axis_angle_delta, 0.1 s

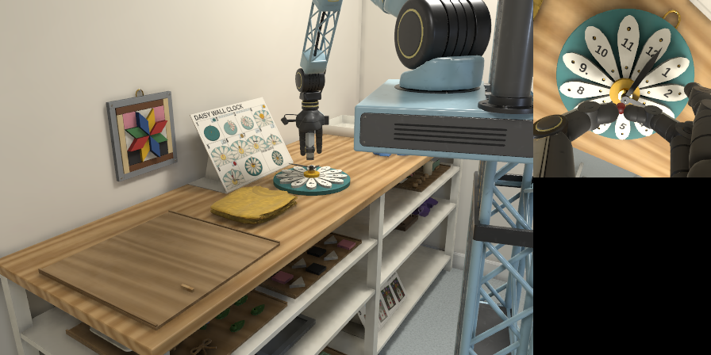R 498 -567 96, -1 1 -100, 28 -96 -1, 6, tips 0 -17 158, 30 95 176, 0 12 160, -30 106 171. Base. Camera 4 1023 583, 37 -87 -32, -93 -38 -3

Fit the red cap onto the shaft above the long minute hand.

position: -0.1 -0.8 -1.1; rotation: -0.91 -0.42 0.01 0.6; gripper: 0.0; thumb: 0.0 0.5 -0.2; index: 0.0 0.0 0.0; middle: 0.0 -0.7 -0.3; ring: 0.0 0.2 -0.1
base: 0.0 0.0 0.0
